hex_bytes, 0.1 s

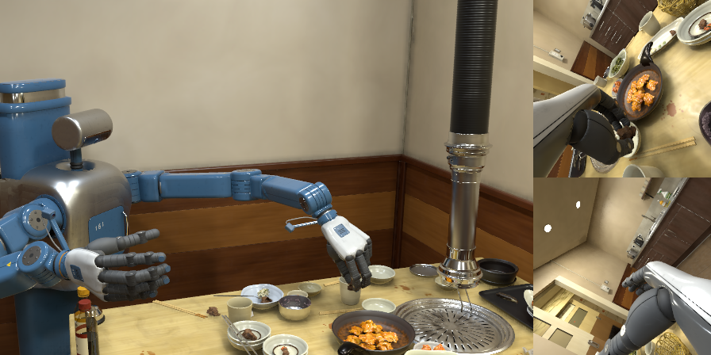R -231 449 1165, 95 -18 25, 26 1 -97, 136, tips 21 -16 175, 30 148 177, 6 149 178, -18 150 173, -40 147 146. L 267 735 1639, 31 94 12, -47 4 88, 24, tips 22 -45 177, 33 -89 177, 9 -90 178, -14 -61 80, -31 -60 72. Camera 1568, 0 25 97, 100 -1 0

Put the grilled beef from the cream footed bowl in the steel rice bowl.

8027FF7FB80080080000080080080080080080080080080080080080080080080088E8657CA79581E745EE9800800800800800800800800800800800800800800800
